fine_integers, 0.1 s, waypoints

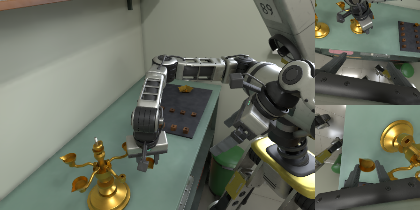R 472 -94 165, -6 -27 -96, 98 -19 0, 40. L 313 47 327, 38 -44 -82, -76 -65 -1, 110. Base. Camera 593 381 665, -27 -81 -52, -94 34 -3
47239,-9385,16537,22710,18754,-3273,4022,31325,4664,32671,25212,-11702,8006,11000,0,0,0

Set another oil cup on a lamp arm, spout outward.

49682,-8323,18624,21636,19737,-3057,86,31369,4657,32646,25250,-11662,7943,11000,0,-1,-3
